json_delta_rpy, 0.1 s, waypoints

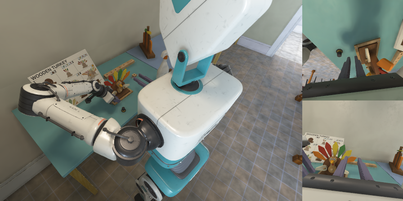R 505 -152 159, 99 16 1, 16 -99 0, 40. L 493 29 69, 9 -54 -84, 100 4 9, 17. Base. Camera -101 334 820, 45 -48 -75, -66 -74 7

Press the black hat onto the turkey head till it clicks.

{"right": {"position": {"x": -0.9, "y": 0.2, "z": -1.2}, "rotation": {"roll": 0.1, "pitch": -0.3, "yaw": -0.3}}, "left": {"position": {"x": -7.1, "y": -5.8, "z": 3.0}, "rotation": {"roll": 5.3, "pitch": -0.4, "yaw": -6.3}, "grip": 0.31}}
